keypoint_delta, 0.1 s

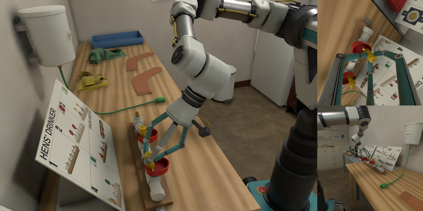R -51 471 480, -56 82 -13, -80 -58 -16, 21, tips 0 -13 197, 17 10 199, -16 10 198. Base. Camera 587, -3 53 85, 100 6 0

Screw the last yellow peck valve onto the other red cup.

R500499500488492498512509502t500504499i479492493m520492493 B500500500
